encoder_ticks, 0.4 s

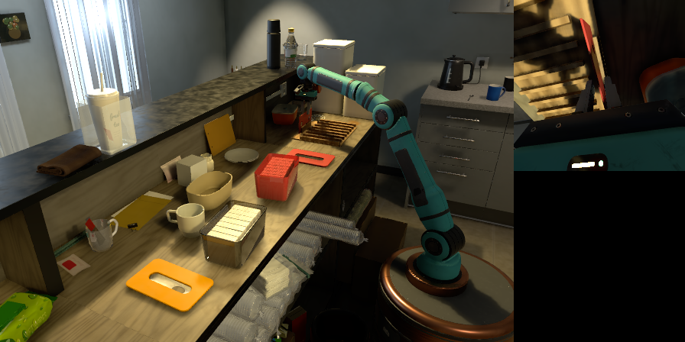R joints 26 31 53 0 97 64, 858 -386 108, 0 0 -100, 100 0 0, 20. Base. Camera 90 1648 774, 42 -80 -43, -89 -46 -2
2342,2397,2646,2048,3147,2780,20,0,0,2048

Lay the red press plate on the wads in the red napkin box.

2342,2403,2620,2049,3168,2780,0,0,0,2048
